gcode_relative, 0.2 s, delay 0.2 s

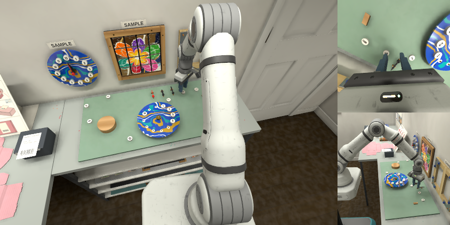R 646 -16 89, 0 0 -100, -71 70 0, 34. Base. Head -7 53. Camera -3 141 748, 59 -7 -80, -12 -99 0

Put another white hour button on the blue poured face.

G91 G1 X2.5 Y-0.5 Z-10.3
